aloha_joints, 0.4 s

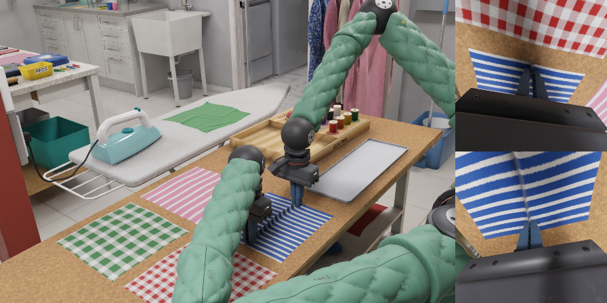R joints 129 16 -117 124 -64 59 5, 524 84 13, 0 0 -100, 100 -6 0, 2. L joints 97 69 -86 135 98 -95 -27, 537 295 13, 0 0 -100, 100 -6 0, 8. Torso joints 445. Base. Camera -46 1071 706, 58 -70 -42, -79 -61 -5
[1.691, 1.200, -1.509, 2.354, 1.718, -1.662, -0.468, 0.08, 2.249, 0.278, -2.048, 2.160, -1.112, 1.038, 0.084, 0.02, 0.445, 0.000, 0.000, 0.000]

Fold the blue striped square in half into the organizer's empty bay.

[1.688, 1.200, -1.508, 2.353, 1.717, -1.661, -0.468, 0.05, 2.246, 0.278, -2.050, 2.159, -1.115, 1.038, 0.083, 0.05, 0.444, 0.000, 0.000, 0.000]
